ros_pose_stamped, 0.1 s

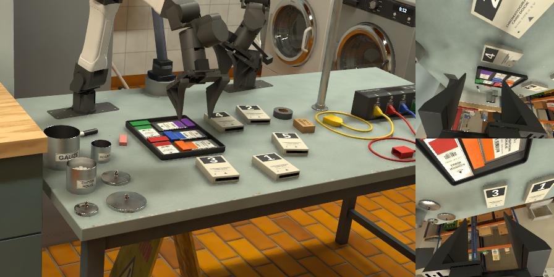R 465 -218 122, 54 -13 -83, 24 97 0, 75. L 275 45 118, -8 -53 -85, 99 -13 -1, 75. Camera 1700 -1182 714, -71 59 -38, 60 79 10
right_pose: {position: {x: 0.4646, y: -0.2183, z: 0.1222}, orientation: {x: 0.115, y: 0.951, z: -0.034, w: 0.287}}
right_gripper: {position: 0.0750}
left_pose: {position: {x: 0.2752, y: 0.0446, z: 0.1178}, orientation: {x: 0.721, y: 0.635, z: -0.213, w: 0.179}}
left_gripper: {position: 0.0747}

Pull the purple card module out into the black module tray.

finished: true
